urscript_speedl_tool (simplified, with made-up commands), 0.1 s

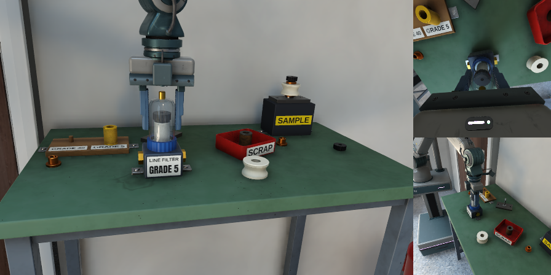R -76 167 578, 0 100 0, 99 0 14, 49. Camera 266, 1 32 95, 100 -5 0

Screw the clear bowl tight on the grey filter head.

speedl(in_tool([0.006, -0.001, 0.001, -0.03, 0.00, 0.09]), a=5)
rq_move(166)
